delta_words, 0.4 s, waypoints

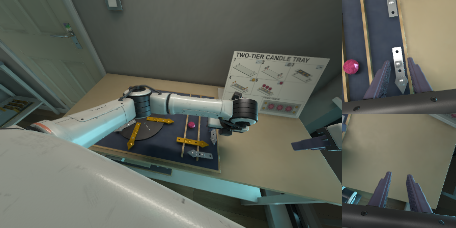R 412 331 146, 16 95 27, 99 -16 -3, 35. L 211 471 289, 7 93 36, 98 0 -20, 40. Base. Head 23 50. Camera 508, 0 77 64, 100 0 0

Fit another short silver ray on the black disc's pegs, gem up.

L left 1 down 13 B500500500
